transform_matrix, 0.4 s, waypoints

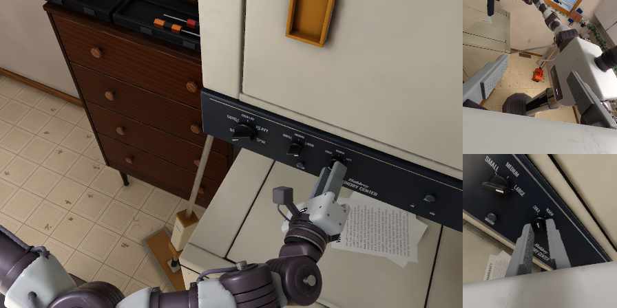R 429 -777 1287, 100 1 0, 1 -50 87, 22. L 352 84 1516, -35 -84 -41, -93 27 24, 104. Camera -42 -791 1922, 53 24 -81, 43 -90 1
right matrix: -0.004 0.006 1.000 0.429 0.868 -0.497 0.007 -0.777 0.497 0.868 -0.003 1.287; gripper: 0.022
left matrix: 0.088 -0.933 -0.349 0.352 -0.470 0.270 -0.841 0.084 0.878 0.238 -0.415 1.516; gripper: 0.104

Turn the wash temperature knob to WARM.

right matrix: 0.000 0.005 1.000 0.431 0.867 -0.499 0.003 -0.777 0.499 0.867 -0.004 1.287; gripper: 0.000
left matrix: 0.087 -0.933 -0.348 0.351 -0.469 0.270 -0.841 0.083 0.879 0.236 -0.414 1.516
